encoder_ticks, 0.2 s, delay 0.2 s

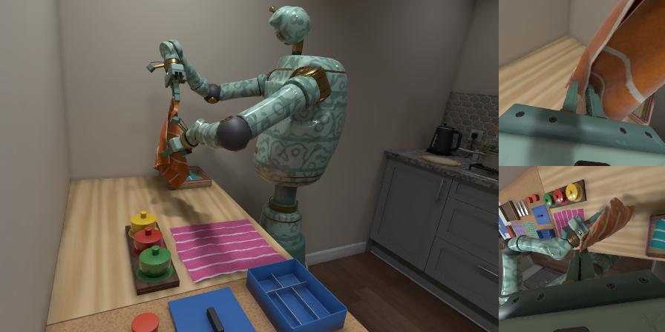R joints 73 13 -41 82 141 -139 93, 473 -31 431, -18 48 -86, 34 -79 -51, 2. L joints 62 32 -90 107 27 -51 75, 500 2 221, 64 -53 -56, -63 -78 1, 16. Torso joints 452. Base. Camera 352 1169 537, -15 -95 -28, -99 13 10
2878,2201,1576,2981,3647,461,3112,2,2758,2411,1022,3266,2356,1469,2903,16,452,0,0,2048

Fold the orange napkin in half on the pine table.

2878,2201,1576,2981,3647,461,3111,0,2702,2391,1049,3259,2295,1411,2964,16,452,0,0,2048
